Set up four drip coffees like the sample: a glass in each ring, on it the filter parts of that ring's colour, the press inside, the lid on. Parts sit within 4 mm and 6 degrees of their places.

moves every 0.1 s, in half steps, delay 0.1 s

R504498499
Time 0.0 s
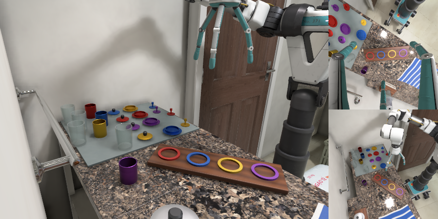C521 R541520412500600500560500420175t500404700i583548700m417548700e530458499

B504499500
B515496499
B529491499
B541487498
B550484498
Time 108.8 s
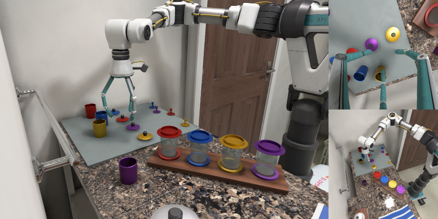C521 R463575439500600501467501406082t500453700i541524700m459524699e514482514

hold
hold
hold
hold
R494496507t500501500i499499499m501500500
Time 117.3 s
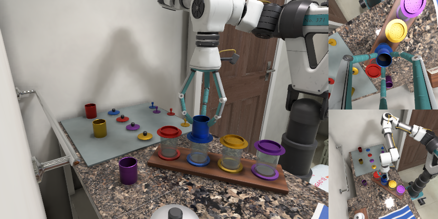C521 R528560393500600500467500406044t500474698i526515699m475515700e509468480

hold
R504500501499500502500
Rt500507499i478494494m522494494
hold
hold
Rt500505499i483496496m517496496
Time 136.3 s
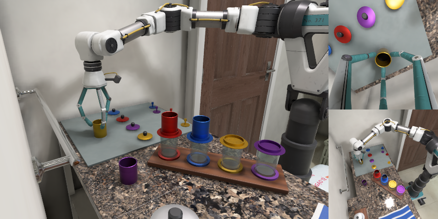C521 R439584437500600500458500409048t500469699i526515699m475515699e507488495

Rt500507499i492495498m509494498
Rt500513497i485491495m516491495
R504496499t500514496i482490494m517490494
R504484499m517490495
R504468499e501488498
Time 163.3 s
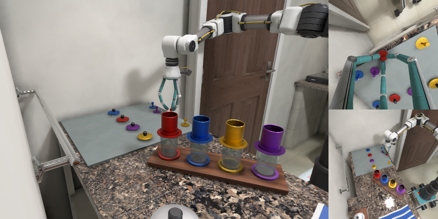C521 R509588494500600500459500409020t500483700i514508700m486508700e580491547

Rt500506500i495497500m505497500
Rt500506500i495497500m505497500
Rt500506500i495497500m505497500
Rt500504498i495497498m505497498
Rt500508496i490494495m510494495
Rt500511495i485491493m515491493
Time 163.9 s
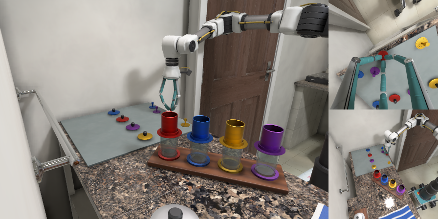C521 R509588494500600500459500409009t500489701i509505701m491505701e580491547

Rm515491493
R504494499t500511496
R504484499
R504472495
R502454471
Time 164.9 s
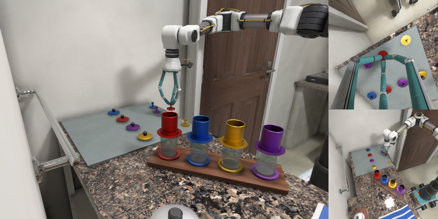C521 R508577482500600500459500409007t500490699i508505700m492505700e576488543

R498432368
R498432368
R498434368
R499434366
R499436366e462458395
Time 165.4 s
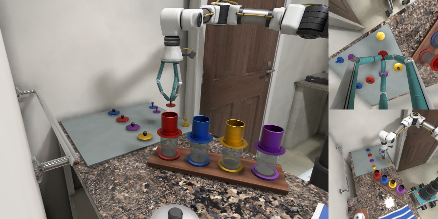C521 R507563455500600500459500409007t500490699i508505700m492505700e565480525

R499434366
R499434366
R499436366
R500442365
R499448366e486476375
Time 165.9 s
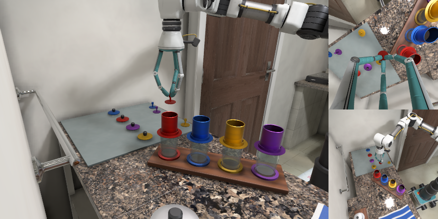C521 R506550427500600500459500409007t500490699i508505700m492505700e558472503

R501466373e491484379
R501484390e496494393
R504506422
R503516455
R501518482
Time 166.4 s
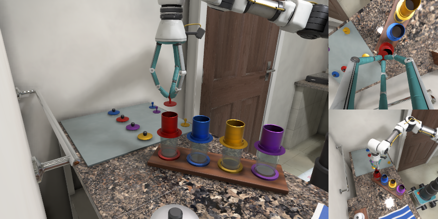C521 R505544403500600500459501409007t500490699i508505700m492505700e556468479

R502516494
R502510499
hold
hold
Rt500510497i485491493
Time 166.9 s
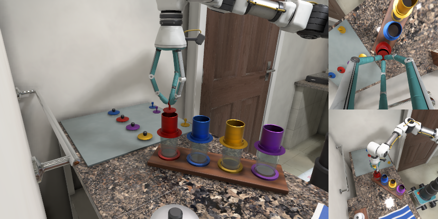C521 R505548400500600500459500409007t500490699i508505700m492505700e556470477

hold
hold
R504510499
R506522500
R506534500
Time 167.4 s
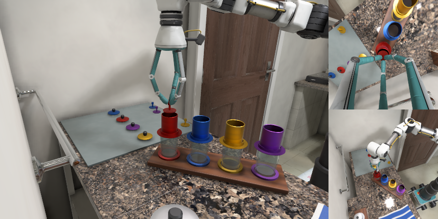C521 R505548400500600500459500409007t500489700i508505699m492505700e556470477

R504536499
R504532499
R502526501
R502518501
R504512501
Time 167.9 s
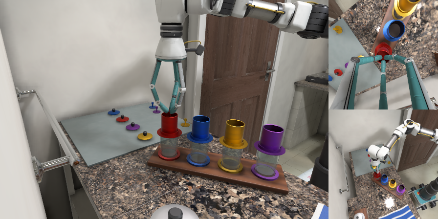C521 R505555400500600500459500409007t500489700i508505699m492505700e555474477

hold
R504500499
hold
hold
Rt500505498i493495497m507496497
Rt500499500i500500501m500500501
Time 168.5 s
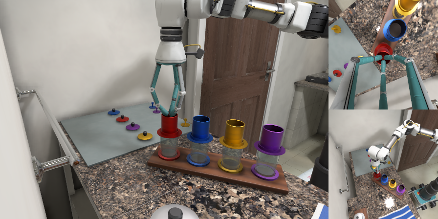C521 R505557400500600500459500409007t500489700i508505700m492505700e555474478

Ri501501500m499500500
Rt500499500i501501500m499501500
Rt500498500i501501499m499501499
Rt500498500i502501500m498501500
Rm498501500
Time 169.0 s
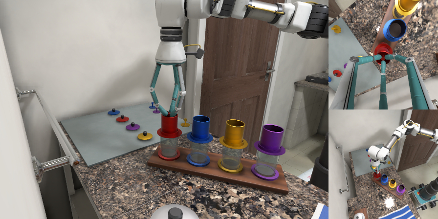C521 R505557400500600500459500409012t500487700i510506700m490506700e555475478

Rm498501500
R504490499i501500500
R504480501e500492494
R502472515e502486509
R497470541
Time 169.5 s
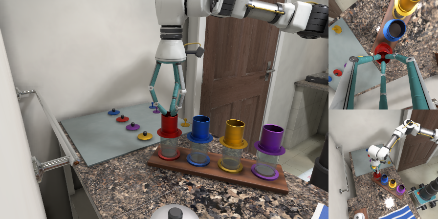C521 R505556400500600500459500409016t500486700i512507700m488507700e555474478

R490478572
R485496604
R481514624e505512597
R481526632
R480530634
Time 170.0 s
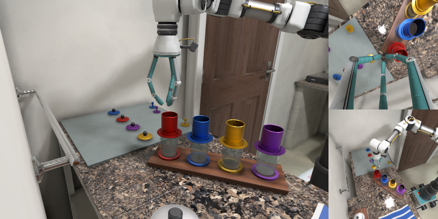C521 R502554418500600500459500409016t500486700i512507700m488507700e556473491

R482532634
R483534632
R481534632e522522583
R481534632
R481534632
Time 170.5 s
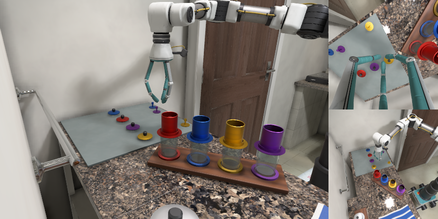C521 R497562446500600500459500409016t500486700i512507700m488507700e560478511

R480534634
R482536634
R480534634
R480534634e525520551
R481534632
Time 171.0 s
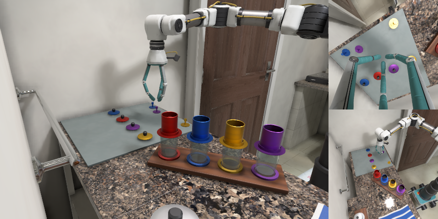C521 R492570473500600500459500409016t500486700i512507700m488507700e566483527

R481534632
R483534632
R482534634
R482532626
R484528612
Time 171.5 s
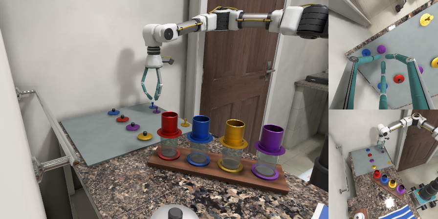C521 R488577501500600499459500409016t500486700i512507700m488507700e572487537

R488522590
R492514562502500501500
R497506539
hold
hold
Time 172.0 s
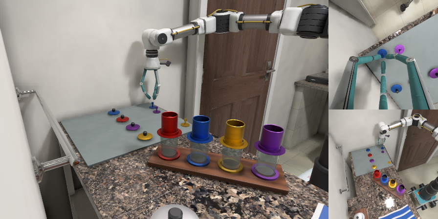C521 R485582517500600500459500409016t500486700i512507700m488507700e574490539

hold
hold
R504508499t500498500i502501500m498501500
R504520499t500496500i503502500m497502500
R504528499t500497500
R504528499
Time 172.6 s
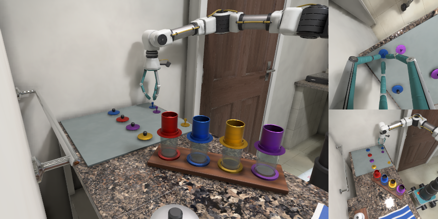C521 R485583517500600500459500409020t500484700i514508700m486508700e574490539

R502520499e486500483
R504514499
hold
R504502499
hold
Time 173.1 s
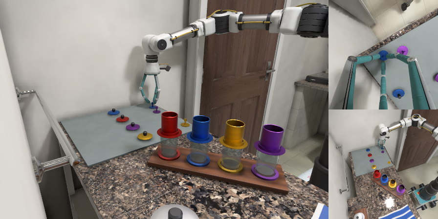C521 R485588517500600500459500409023t500482700i515509700m485509700e573490538

hold
hold
Rt500506500i495497500m505497500
hold
Rt500506500i495497500m505497500
Rt500506500i494497500m505497500
